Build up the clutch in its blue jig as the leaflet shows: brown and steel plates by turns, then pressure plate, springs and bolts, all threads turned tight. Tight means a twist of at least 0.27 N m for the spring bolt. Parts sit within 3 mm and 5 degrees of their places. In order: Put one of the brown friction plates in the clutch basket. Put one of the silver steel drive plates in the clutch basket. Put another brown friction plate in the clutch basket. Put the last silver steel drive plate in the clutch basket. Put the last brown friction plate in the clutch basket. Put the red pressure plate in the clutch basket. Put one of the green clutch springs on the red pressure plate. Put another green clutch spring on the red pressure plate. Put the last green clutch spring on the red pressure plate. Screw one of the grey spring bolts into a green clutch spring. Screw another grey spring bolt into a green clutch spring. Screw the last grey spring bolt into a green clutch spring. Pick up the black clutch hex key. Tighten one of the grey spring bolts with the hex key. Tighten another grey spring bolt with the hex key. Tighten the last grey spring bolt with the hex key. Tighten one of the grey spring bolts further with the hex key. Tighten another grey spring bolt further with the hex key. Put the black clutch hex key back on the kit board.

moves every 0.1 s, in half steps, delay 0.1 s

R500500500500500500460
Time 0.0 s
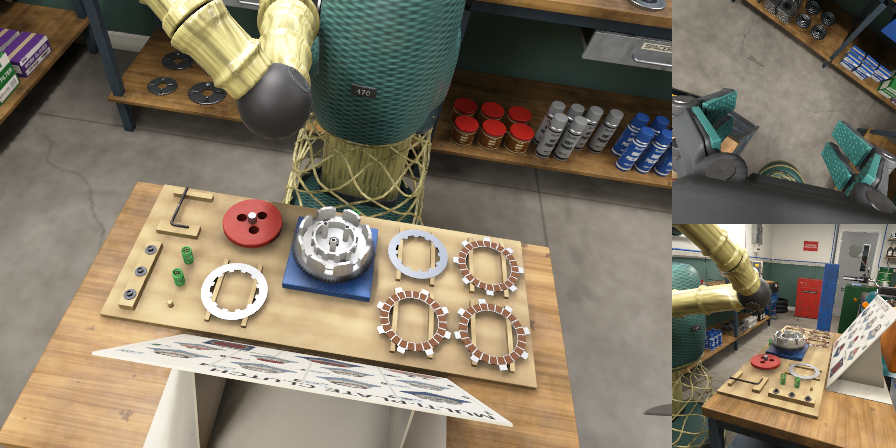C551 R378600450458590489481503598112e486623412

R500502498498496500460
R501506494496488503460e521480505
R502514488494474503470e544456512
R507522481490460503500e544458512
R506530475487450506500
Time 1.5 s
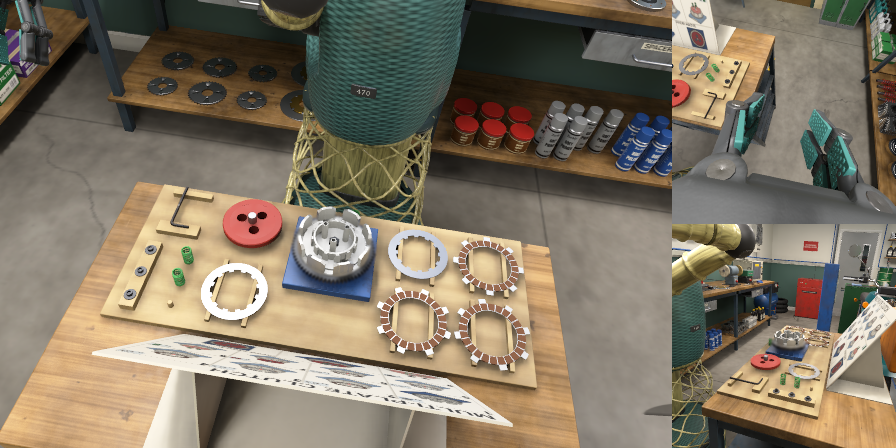C551 R381623432505571430401514508060e492581429

R506538473485438506500e429392583
R506536473485438506500e418402587
R506536475485438506500e408414590
R518532473487444506500e419430585
R536528468491452505500e450452562
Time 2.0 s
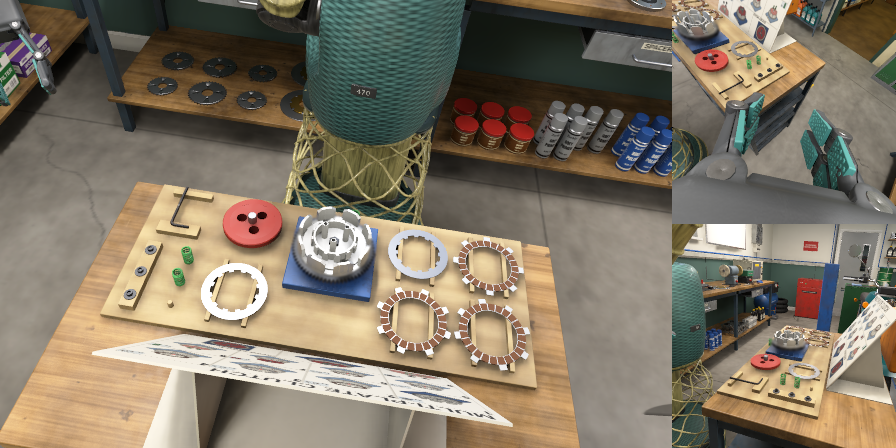C551 R383634424541562433413505451060e473554450

R564520464495466505500e499472535
R587512461499480504500e539470533
R607506460501490506500e576474521
R618502461503494506500e604488505
R621504458505496503500e600484520
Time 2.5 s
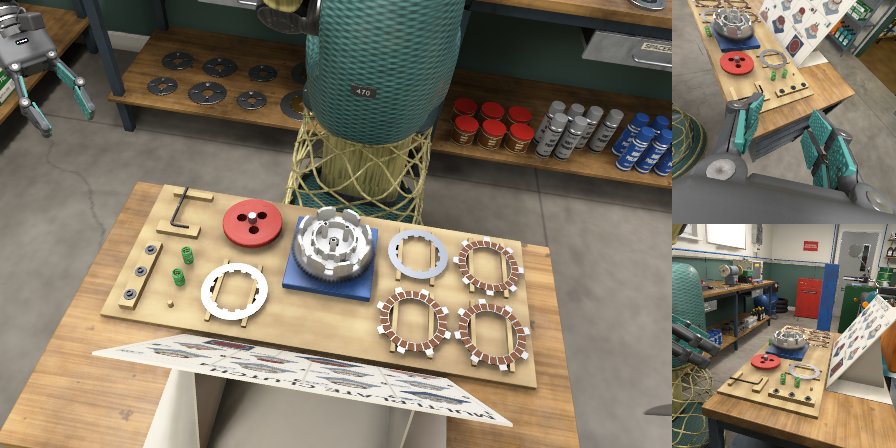C551 R404638414553562442427500432060e475544461

R619506456505498503500e576466551
R616502461503498504500e550448582
R618502461503496504500e539450585
R621502456e535462576
R621502454504498501500e532468568
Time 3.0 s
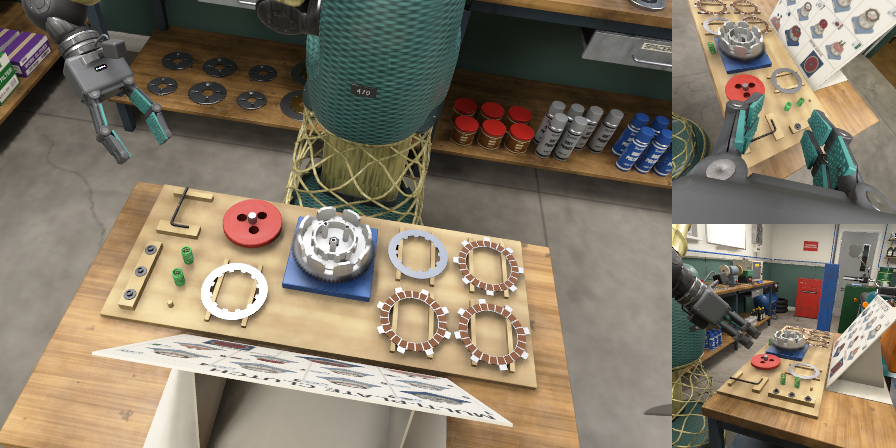C551 R437640402552566446429499430060e495535475

R619502458505498503500e523472563
R619502458503496504500e511474561
R619502456503496504500e498476555
R619504456503498504500e491480548
R620502462503500504500e492482540
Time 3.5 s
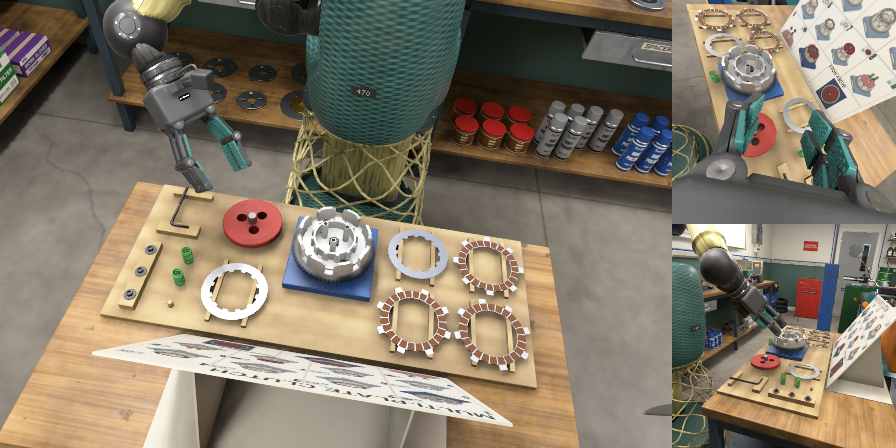C551 R469641390552570450431500428060e500528491

R621504470505502503500e478484540
R624508478505504503500e479486535
R623510484505506503500e476488532
R626510490507508505500e489492522
R628510493507508507500e490494514
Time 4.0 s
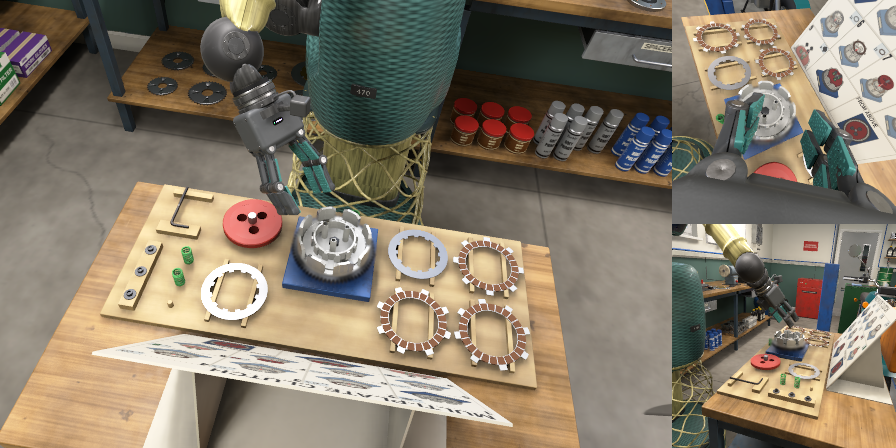C551 R502644384547574452428500430060e498525501

R628510493507508507500e490498503
R626510494507508505500e501502494
R626512492507508503500e518506487
R626512492505508503500e532510481
R624518490498508500500e516512471
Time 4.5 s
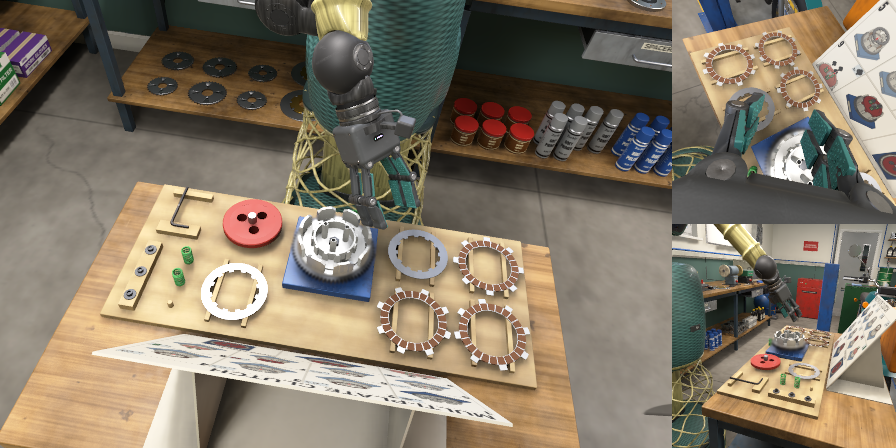C551 R537647383538580454423500436060e500525501

R618526489489506492500
R595530488484504486500
R561526489484502486500
R541522492484500486500e327552384
R535518491484500486500e328574378
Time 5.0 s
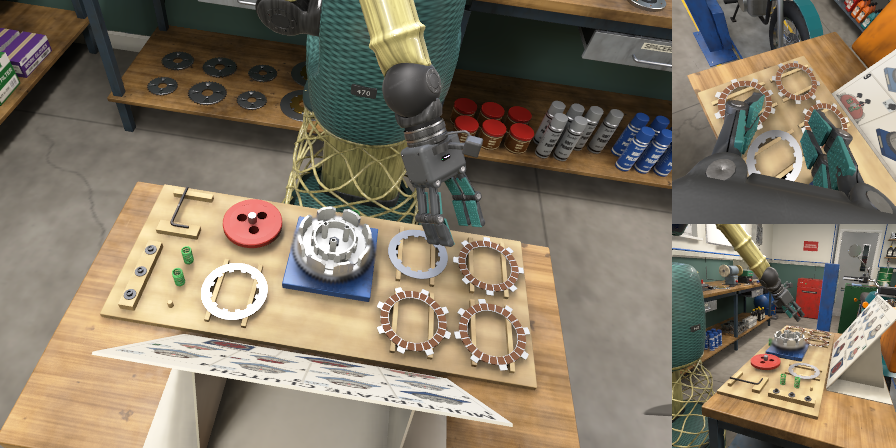C551 R562654380541573445421499439060e490530485

R533518491484502486500e354588384
R529518492486502486500e388588399
R521510495488500490500e425568428
R510504497e463536465
Re484514488
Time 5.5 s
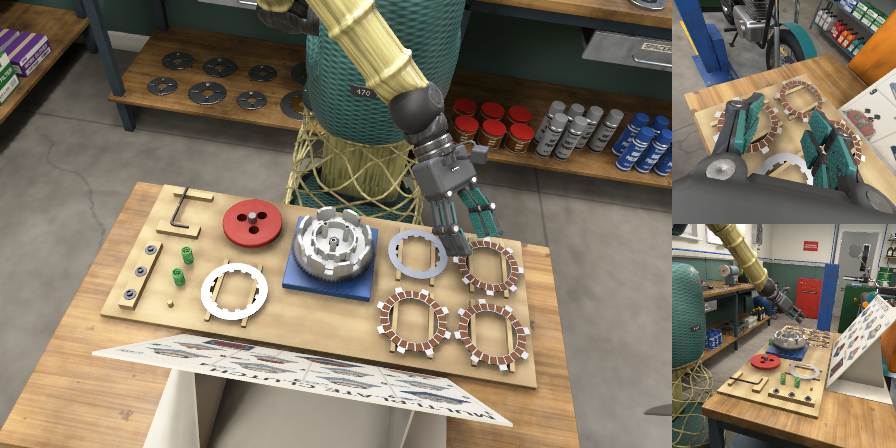C551 R569658378547561436420499440060e459548460

R502500500500500498500
R500500500
hold
hold
hold
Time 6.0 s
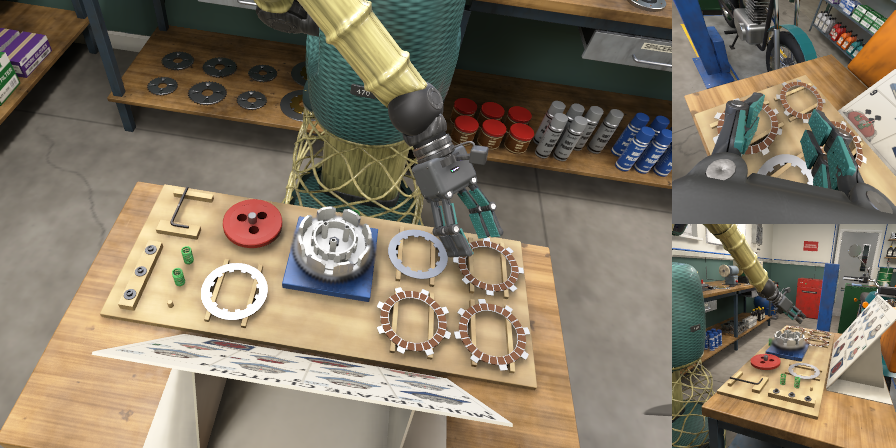C551 R569658378547561436420500440060e457550458

hold
hold
R503510495500500500470
R508524489
R515542480
R519552475
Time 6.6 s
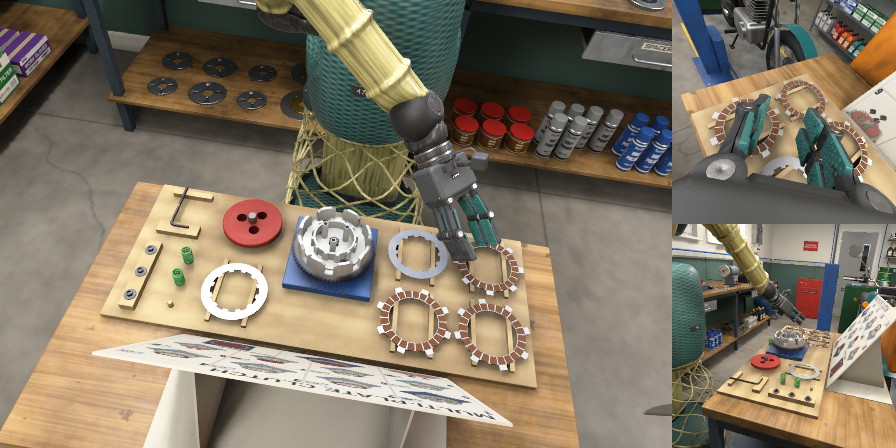C551 R570662377547561436420500440035e457553455

R517554477
R512548484
R507532491
R504518497
R500506500
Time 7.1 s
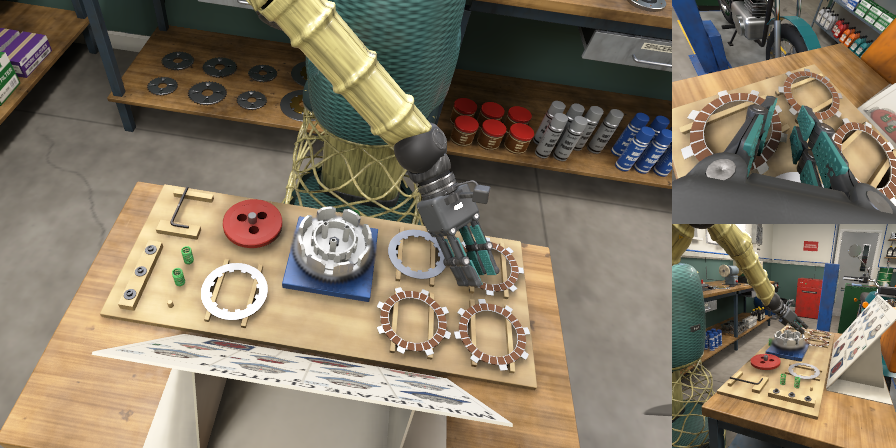C551 R573674372547561436420500440030e459564444

hold
hold
hold
R502500500500500500482
hold
hold
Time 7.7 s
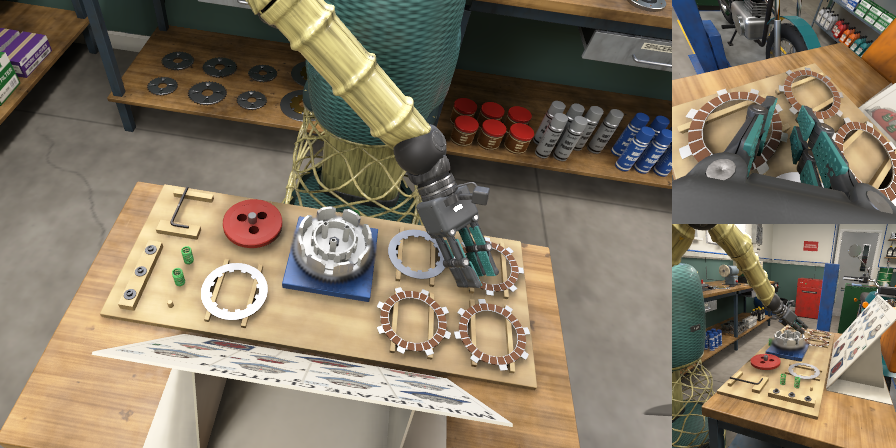C551 R573674372547561436420500440027e459565443

R498502500
hold
R498498500
R496492501
R488480500
R476468502
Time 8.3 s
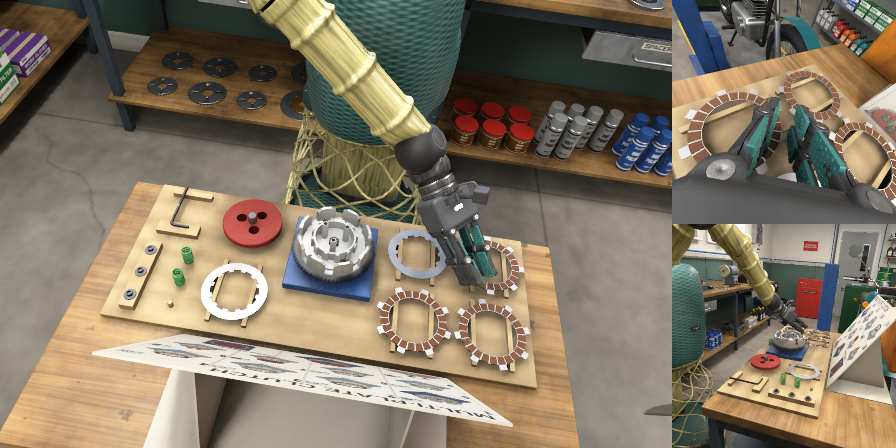C551 R573674372548561436420500440021e459564443

R454460501
R431456500
R411454501
R397454501
R391452500
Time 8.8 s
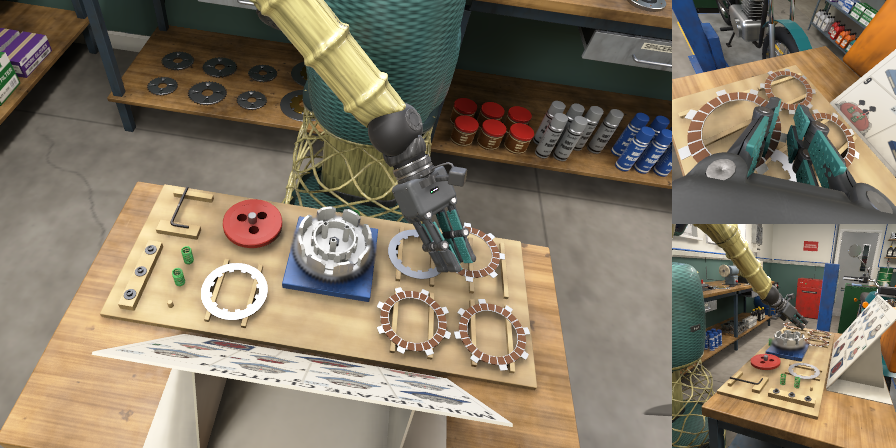C551 R559663372548561436420500440021e448556455

R389454500
R391458502
R389466502
R387476500
R387486498
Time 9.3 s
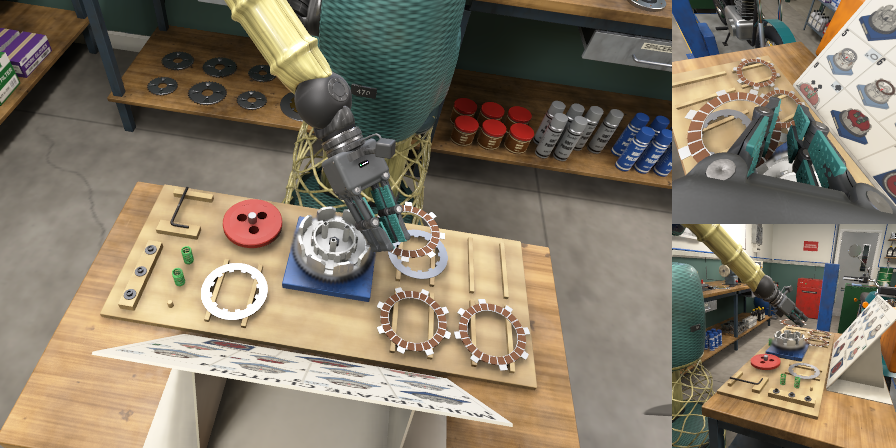C551 R529652373548560436420500440021e430548476

R397496499
R415502500
R441504500
R465504499
R486502498
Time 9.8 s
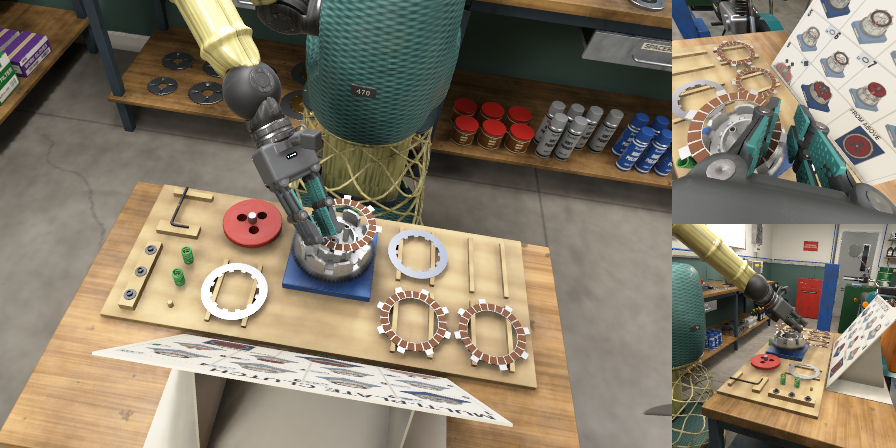C551 R504650373548560436420500440021e418548489

hold
hold
hold
R500500500
hold
hold
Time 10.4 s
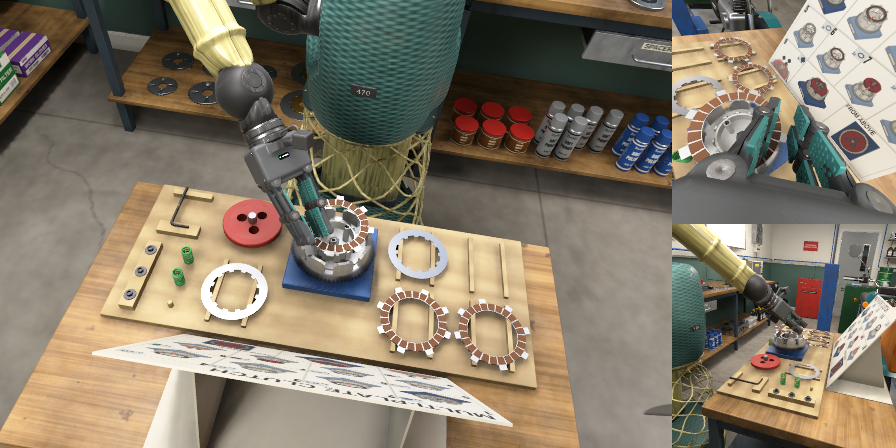C551 R502651373548561436420500440021e417548489

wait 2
R502504502499500504500
R504508501495500509500
R507516503490500514500
R507522503490500514500e479524481
R505522503493500509500
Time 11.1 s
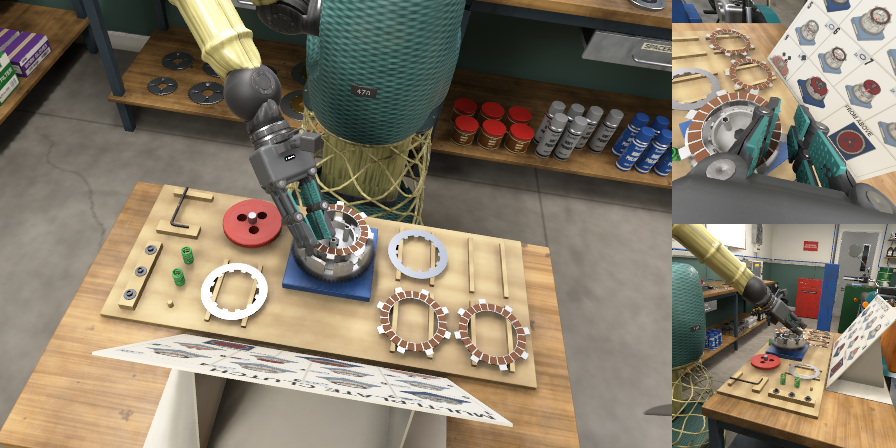C551 R503653373543561433420491440021e418548488

R502520502497500505500
R502514502
R502510500
R500504500
hold
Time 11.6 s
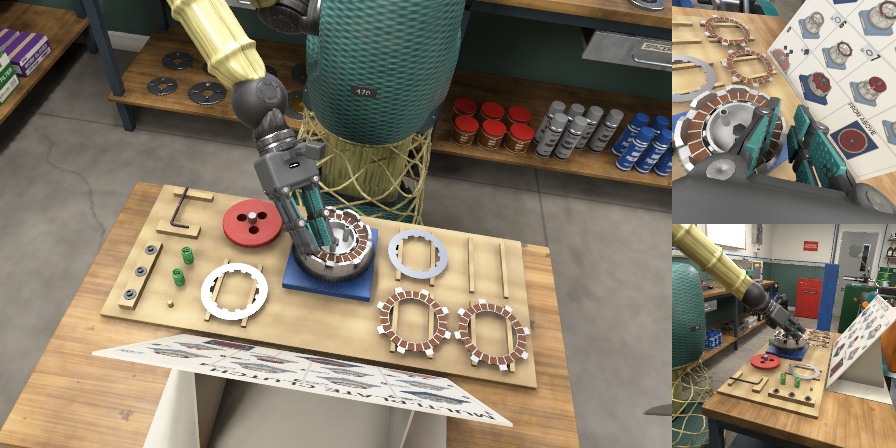C551 R504657373541561432420487441021e413553484

hold
hold
hold
R500500500500500500510
R500500500500500500507
hold
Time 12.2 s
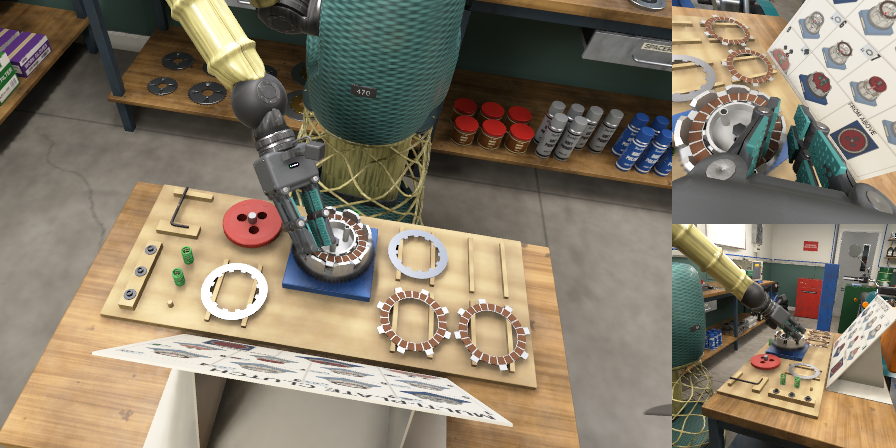C551 R504657373541560432421487441027e413553484

hold
R502496500
R502488502
R507478503500502500500
R515468504500506500500
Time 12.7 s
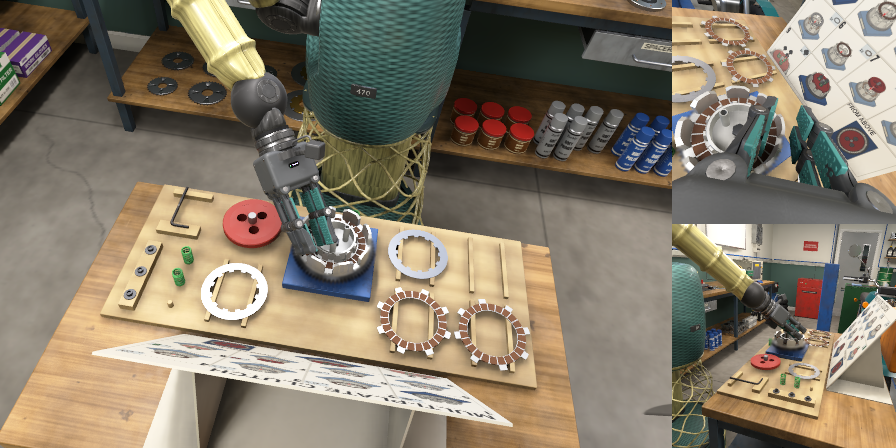C551 R504656373541560432421487441028e414553485

R531466508500512500500
R552466513502520498500
R576476519503530495500
R592490523503536493500
R601512526503540493500
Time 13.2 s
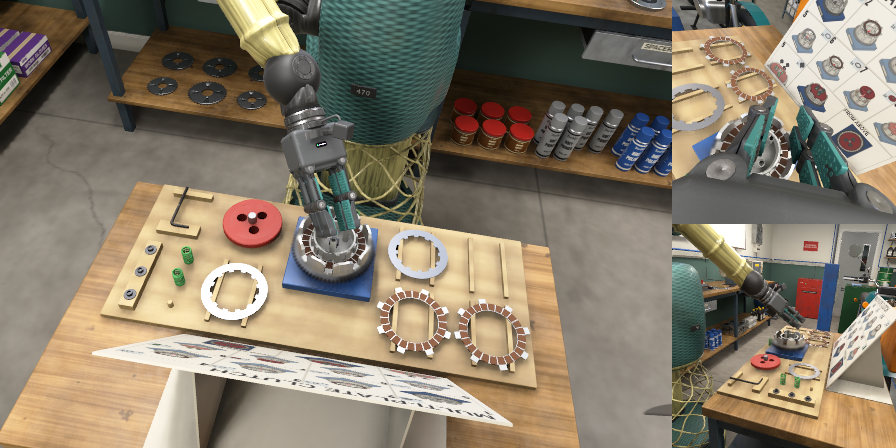C551 R514648376532561427412490453028e428543487

R599532526505538493500
R595548525505536493500
R588558523503534493500
R580562521501532494500
R567558518501526496500
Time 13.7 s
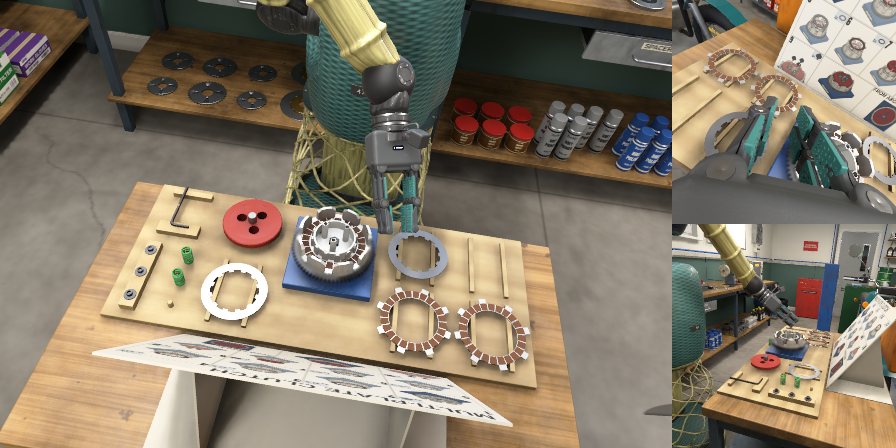C551 R537656382511562423402496483028e458540471

R551546515502520498500
R532530509502512498500e549516473
R517518506502506498500
hold
R502500502
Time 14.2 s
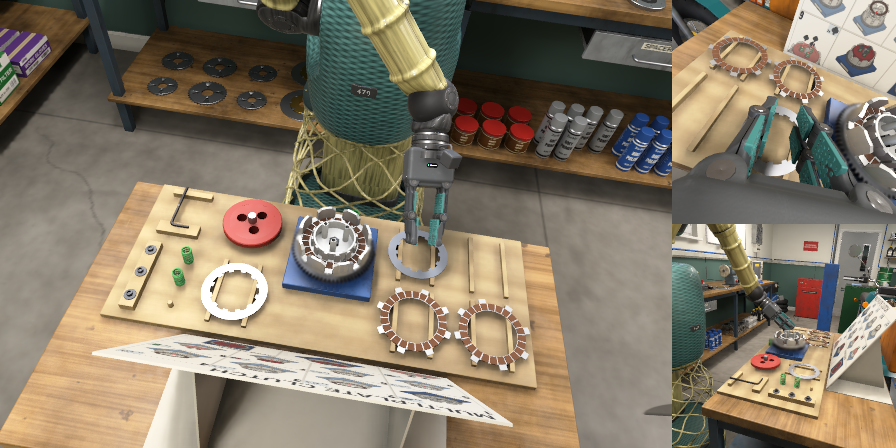C551 R551669386498564423400500503028e477544461

hold
R500500500
hold
hold
hold
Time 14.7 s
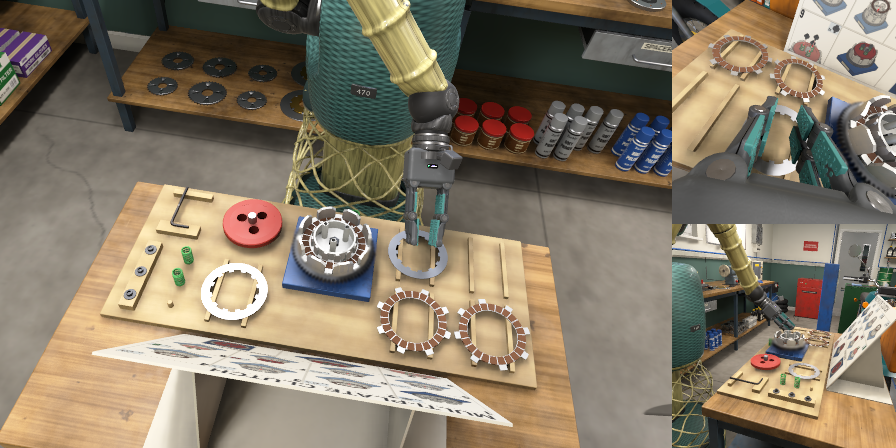C551 R552669386498564423400500502028e477544461

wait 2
R500502498500500500540
R499504496500500500540
R501510492500500500540
R501512490500500500540
R501514490500500500540
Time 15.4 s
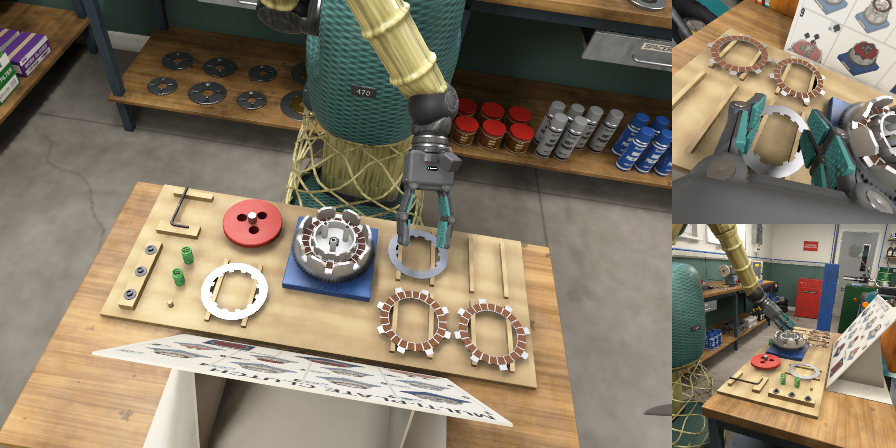C551 R552670385498564423400500502066e478545460

R501514490500500500531
R500516488
R500516488
R499518492
R499518496
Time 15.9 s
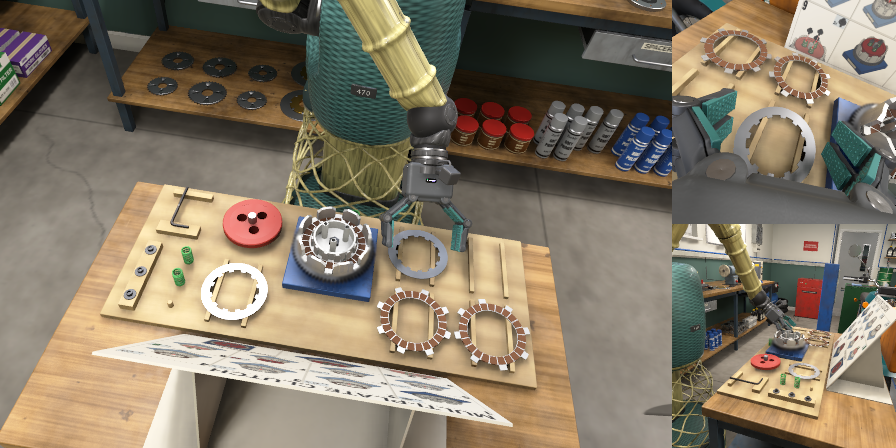C551 R552674382498564423400500502112e479548457

R500516498e500514484
R500512498
R500506500
hold
hold
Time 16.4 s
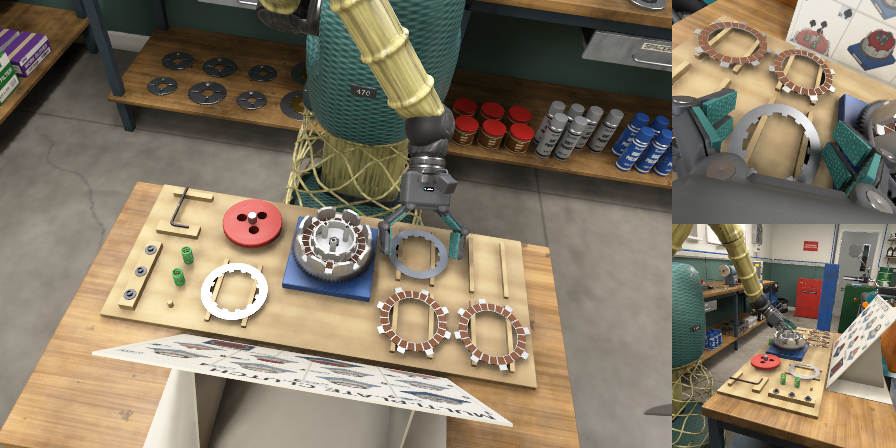C551 R551678381498564423400500502112e479550454

hold
R500500500500500500490
R500500500
hold
hold
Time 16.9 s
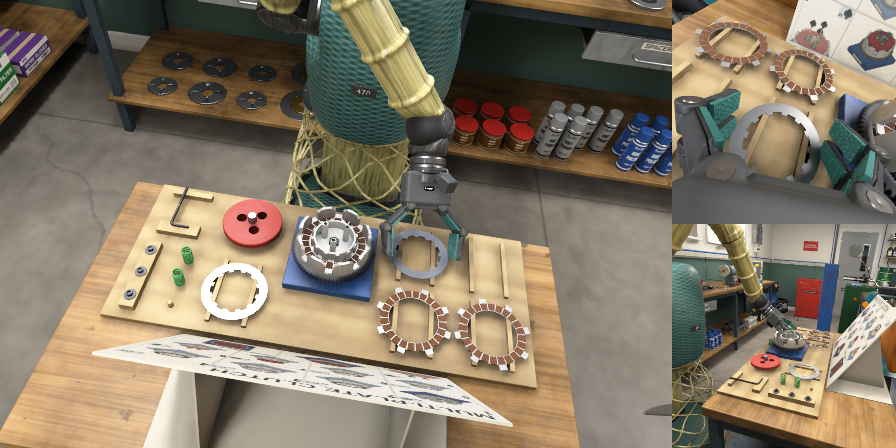C551 R552677381498564423400500502106e479550454

hold
R500496500
R500488500
R498474498
R494458499
R486438500500502500500e474468542
R478420499e464462556
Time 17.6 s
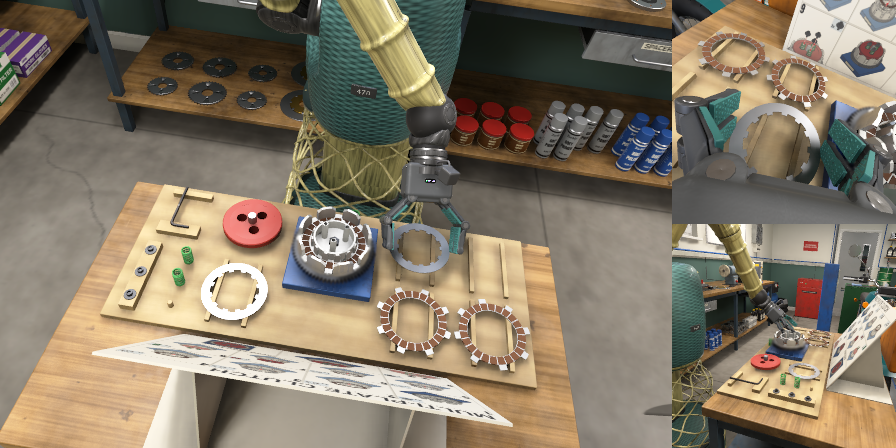C551 R551671381498564423400500502106e478547457

R467412497500504500500e457458565
R457412494500504500500e451462566
R440430493500506500500e444472557
R422454491500508500500e440482545
R405484490500508500500e436496530
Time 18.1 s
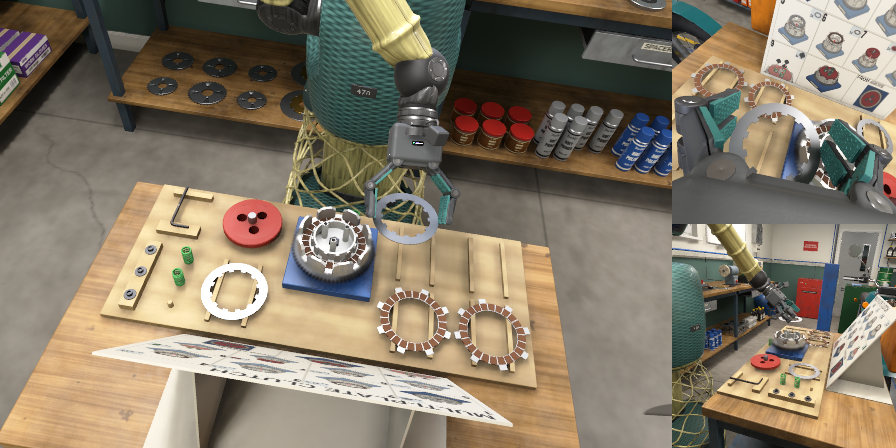C551 R538650380495564423400500506106e465537473

R399504488500508500500e434504518
R405518490500508502500e443510508
R422520491500508502500e456512504
R447518496500506502500e472510500
R469512498500504500500
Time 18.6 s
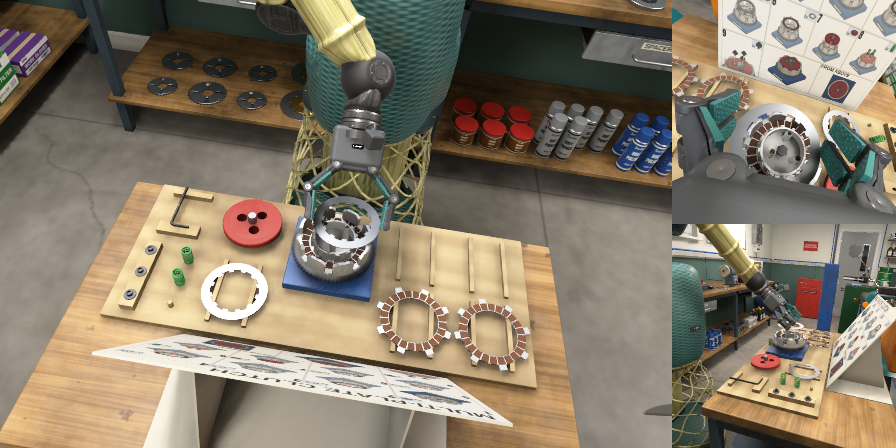C551 R515652377490564424401500513106e449539478

R488504500
R496502501500502500500
hold
R502498500
R502498500
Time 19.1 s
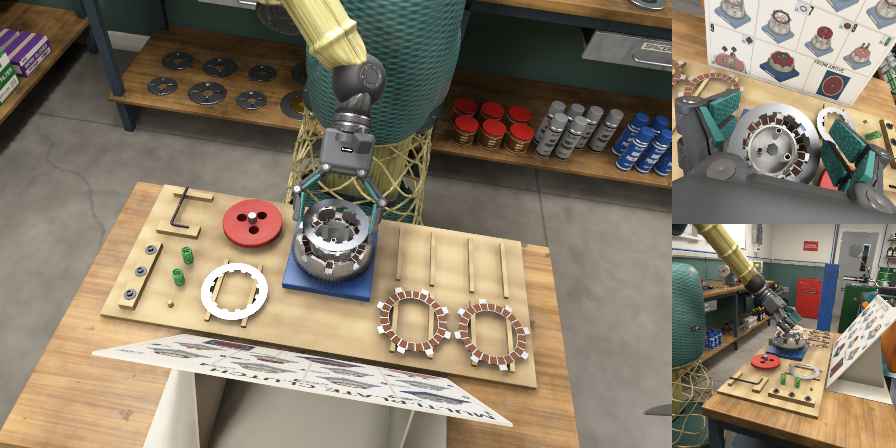C551 R512654377489564424401500515106e446539478

hold
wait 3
R500506500
R500512500
R502520502500500502500
R502526502
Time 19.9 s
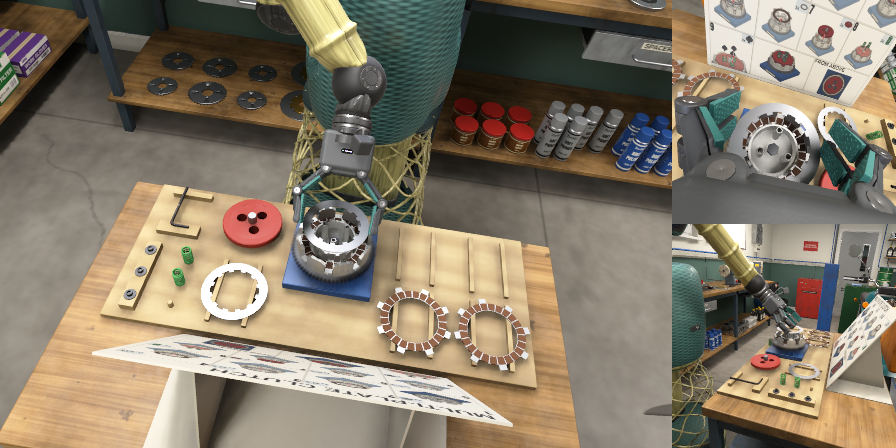C551 R512655377489564424401500515106e447540477

R502528502
R500524500
R500516500
R500508502
R500504502
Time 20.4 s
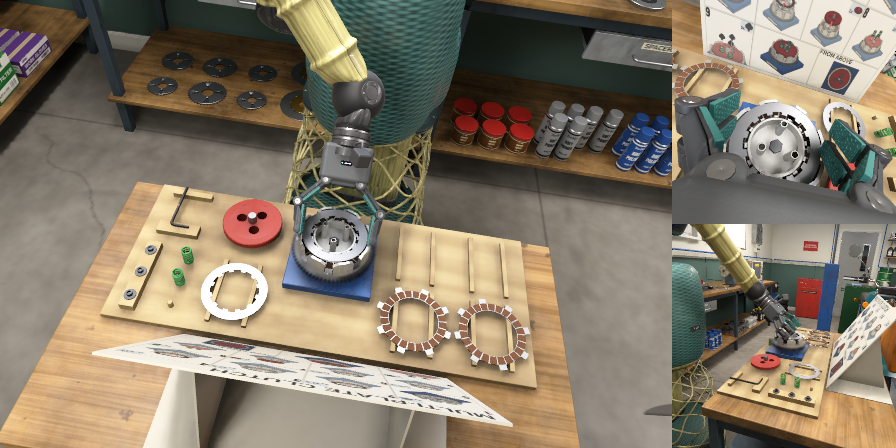C551 R512661377488564424401499515106e448542472

hold
hold
hold
R502500500500500500510
hold
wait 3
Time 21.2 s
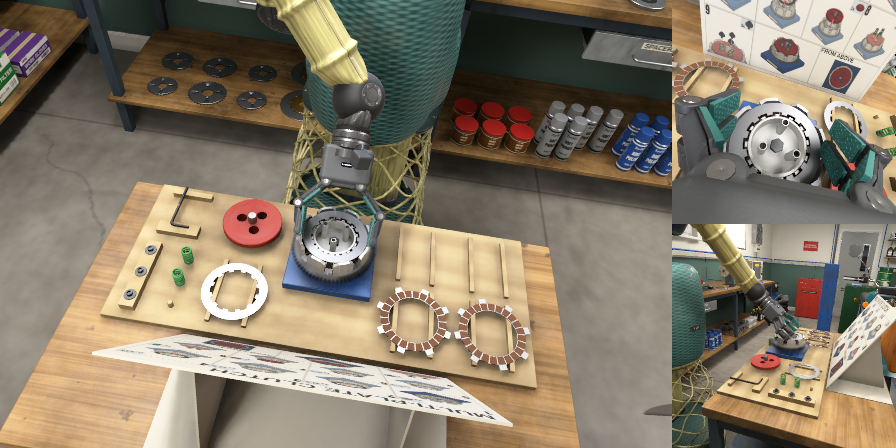C551 R512662377488564424401499515106e449542472

hold
hold
hold
R500494500
R500486500e493496509
R506478497500498500500e492496511
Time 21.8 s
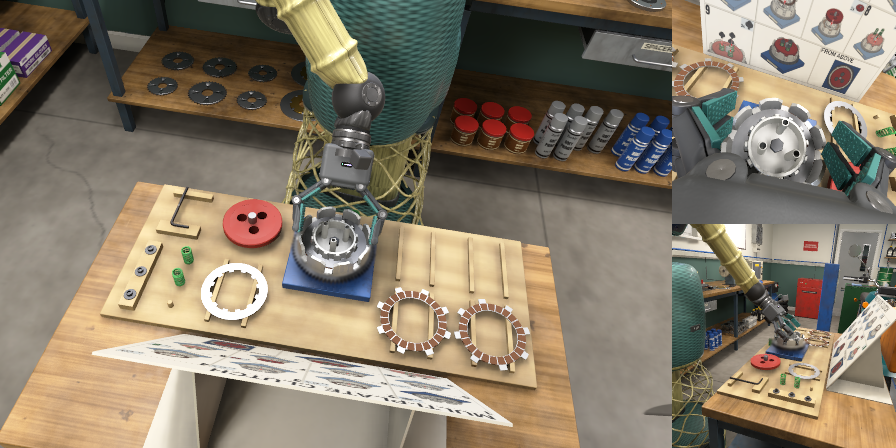C551 R512661377488564424401499515112e449542472

R517472489500492500500
R535476475500480500500
R559486459498468498500
R579502444498458498500e488532457
R591514432498450498500
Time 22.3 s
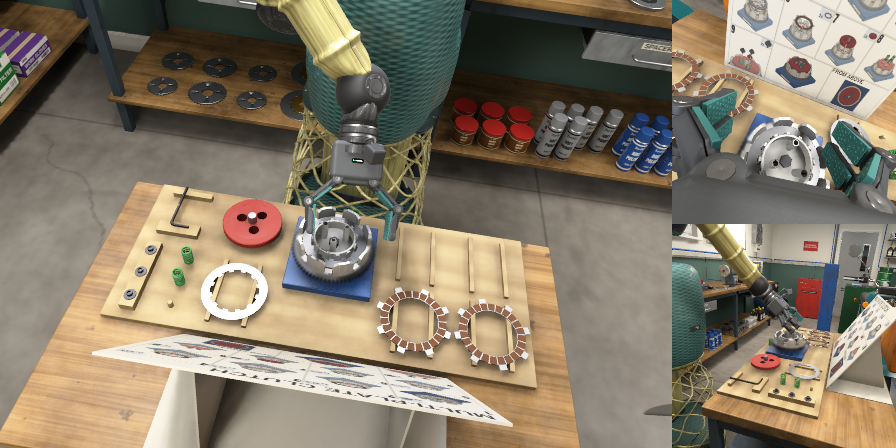C551 R518656374496564423400499504112e447542473

R601520429495444497500
R605520428495442497500
R603522430497442496500
R603522430497442496500
R596522435495446497500
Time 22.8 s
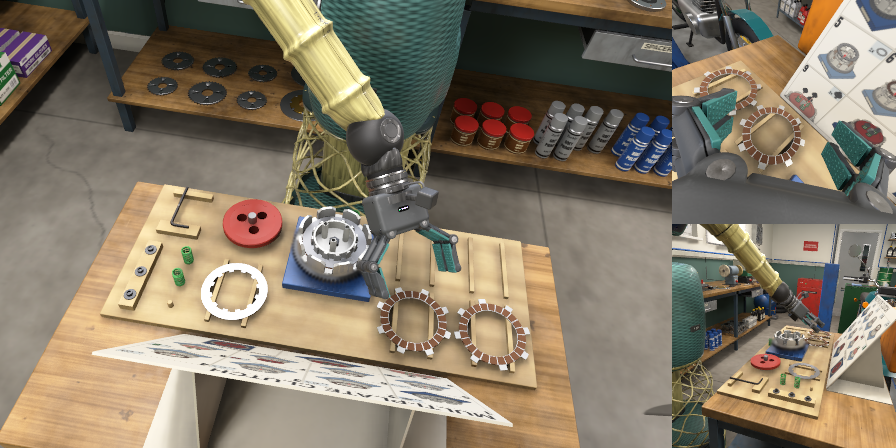C551 R546660354536562430411500454112e450554456

R584520441495452497500
R566518456497462496500
R543514474498476498500
R522508487498488498500
hold
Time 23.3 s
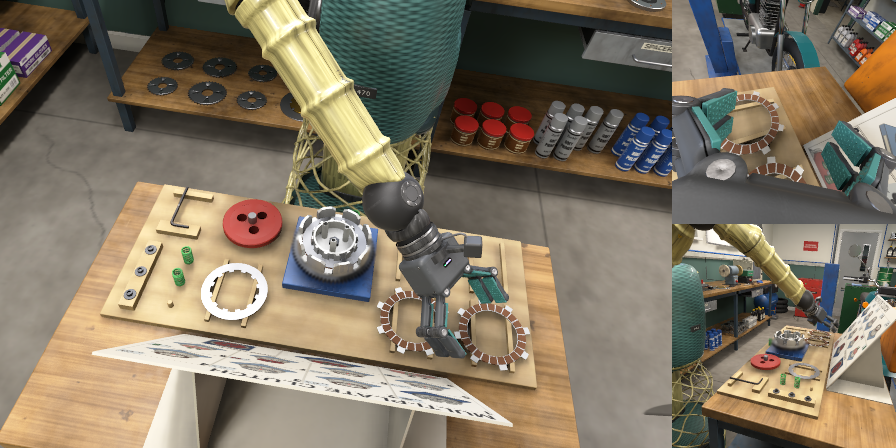C551 R566665340561560447435500424112e460565442

R502500498500498498500
hold
hold
hold
hold
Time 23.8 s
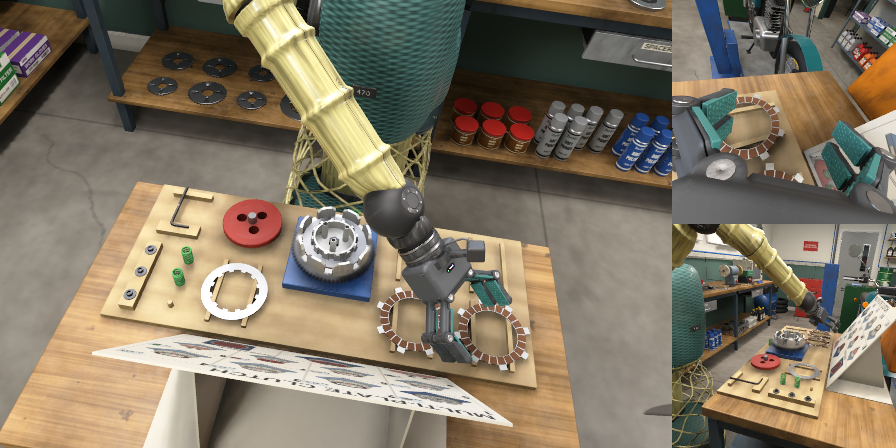C551 R567665339563559449437500423112e460567441

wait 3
R502502500500500500460
R504506497500500500460
R505510495500500500460
R507512493500500500460
R509514493500500500460
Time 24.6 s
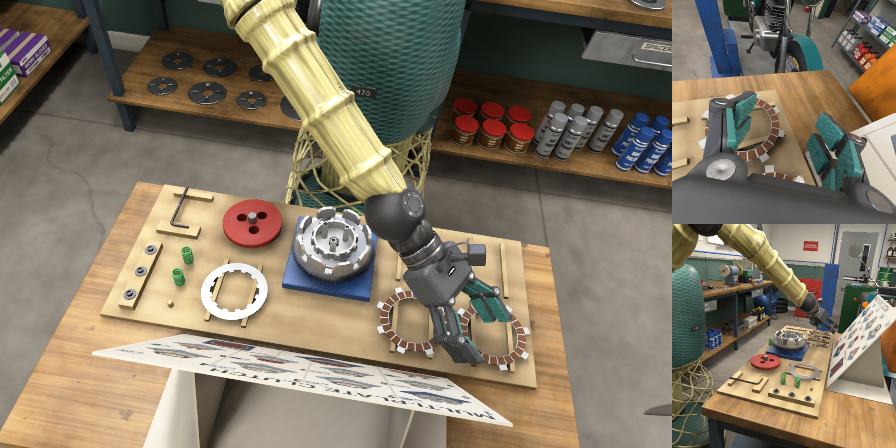C551 R567667339563559449437500423067e460568440

R509514493500500500469
R509514493
R509514493
R507518495
R506520497
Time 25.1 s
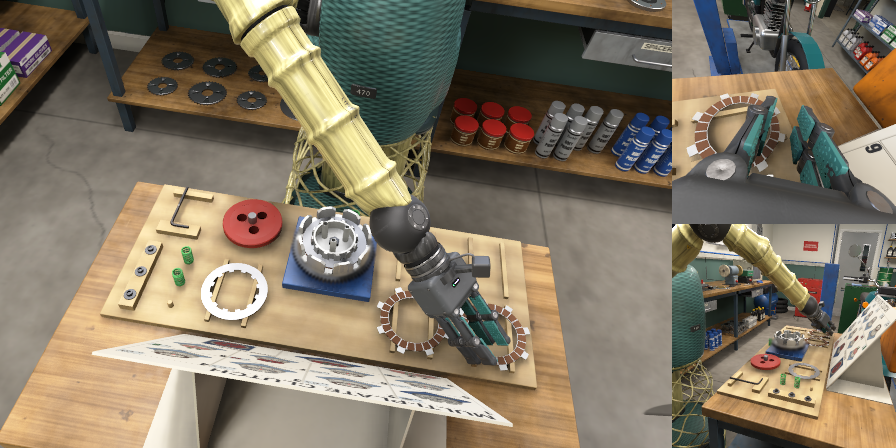C551 R570671336563559449437500423030e462572437

R504516499
R502512500
hold
hold
hold
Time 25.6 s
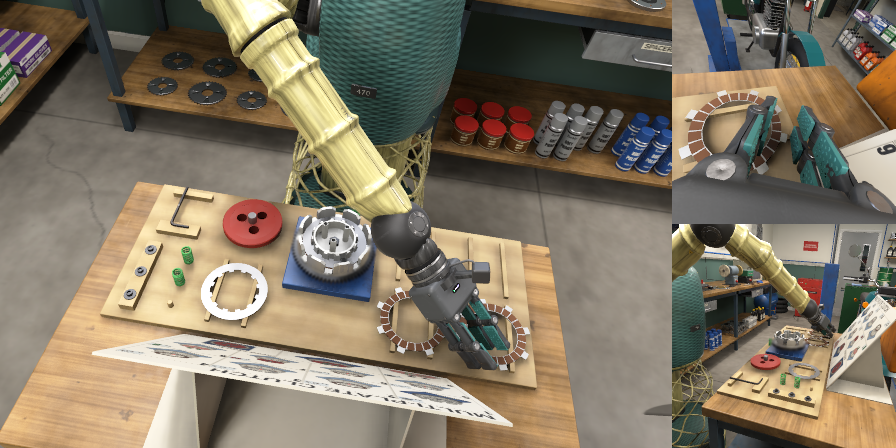C551 R570673336563558448437500423030e461575434

R500504500502500500482
hold
hold
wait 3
R502502502
R502496502
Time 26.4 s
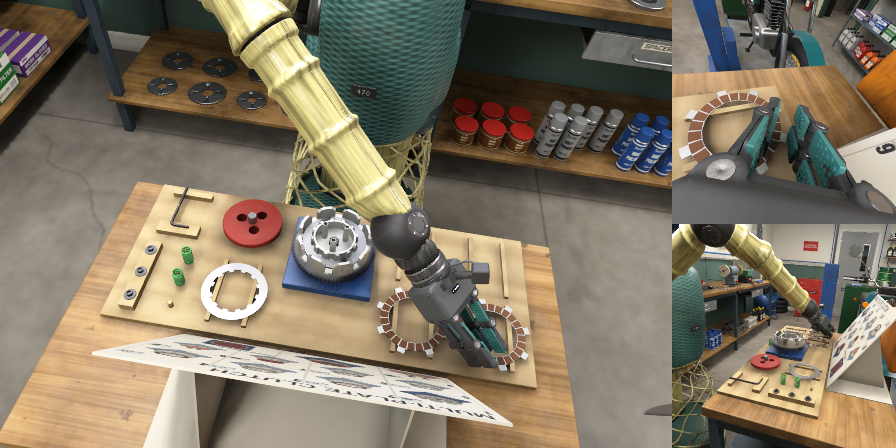C551 R570673336563559449436500423021e461575434

R495486505
R483474511500502500500
R462462520500504500500
R440456531500506500500
R420454544500508500500
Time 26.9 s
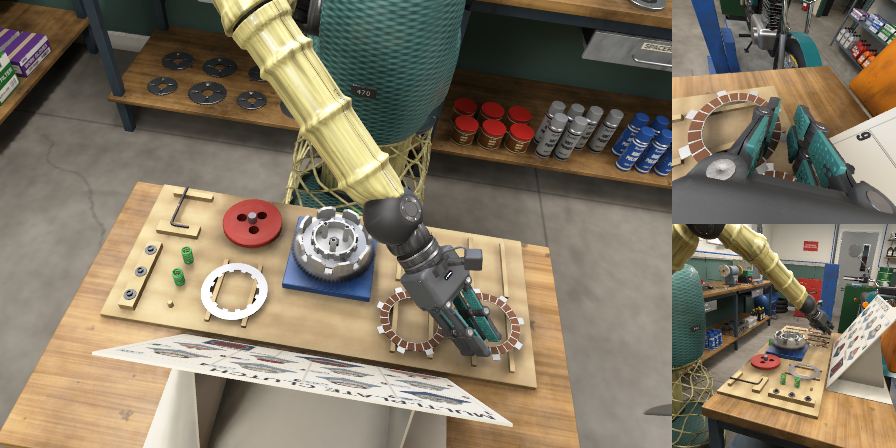C551 R565667339562559447435500424021e459570438

R407454552500510500500
R401454555500510502500
R399454555500510502500
R397456556502510502500
R395462556502510500500
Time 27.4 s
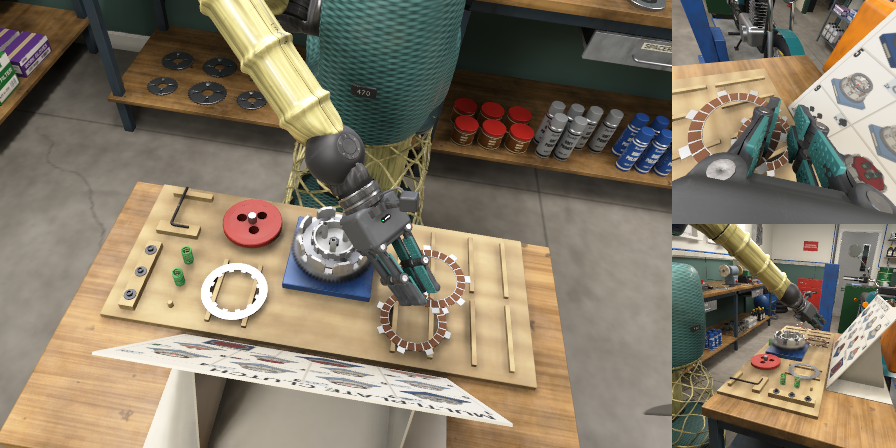C551 R539655353556558441428499431021e438558457

R395470558500510500500
R393482558500510500500
R397492556502510502500
R408500550502510502500
R431502538502508502500
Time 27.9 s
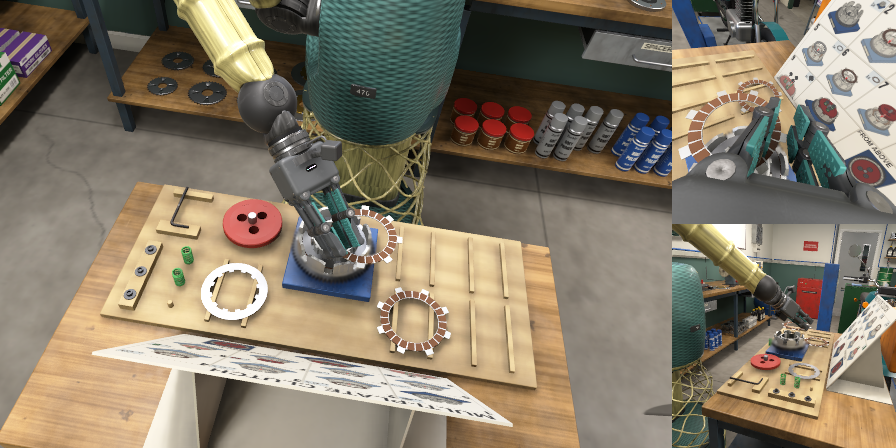C551 R511650368551558436422500437021e419552480

R455506523500506500500
R477506511
R490502503
hold
hold
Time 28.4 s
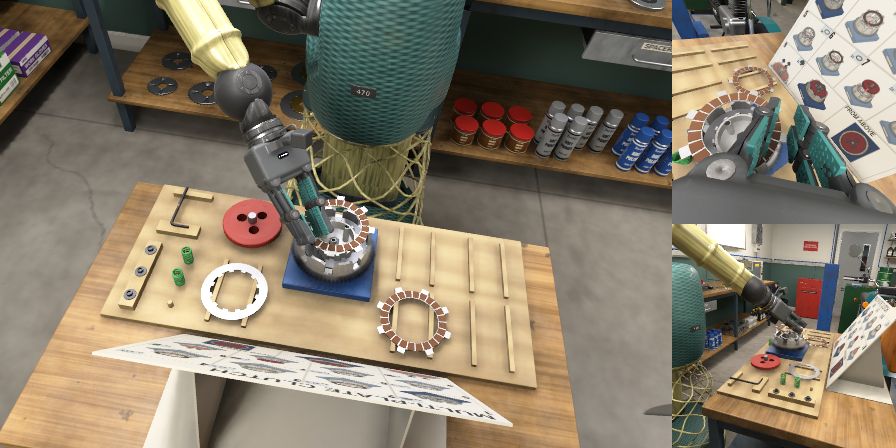C551 R502650373549558435420500440021e411553489

hold
R500502500
hold
hold
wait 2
R502504500499500504500
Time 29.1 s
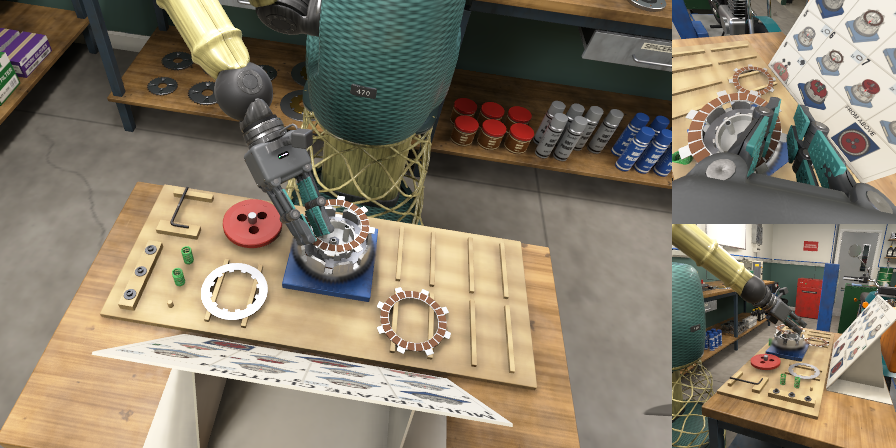C551 R503651373549558435420500440021e411553489

R502510502497500507500
R504518501494500511500
R504522501492500511500
R504522499495500507500
R500518500499500504500
